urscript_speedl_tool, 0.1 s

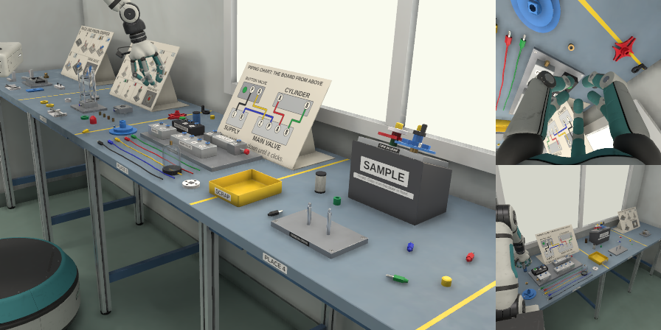R -350 400 2029, 27 96 5, 90 -27 34, 33, tips 0 -25 147, 23 -8 146, 14 20 147, -14 20 147, -23 -8 146. Base. Camera 590, 0 34 94, 100 -1 0

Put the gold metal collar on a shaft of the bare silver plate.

speedl(in_tool([0.002, -0.016, 0.052, 0.00, 0.00, 0.00]), a=5)
rq_move(202)
set_thumb([0.000, 0.000, 0.000])
set_index([0.000, 0.000, 0.000])
set_middle([0.000, 0.000, 0.000])
set_ring([0.000, 0.000, 0.000])
set_little([0.000, 0.000, 0.000])
set_base([0.000, 0.000, 0.00])
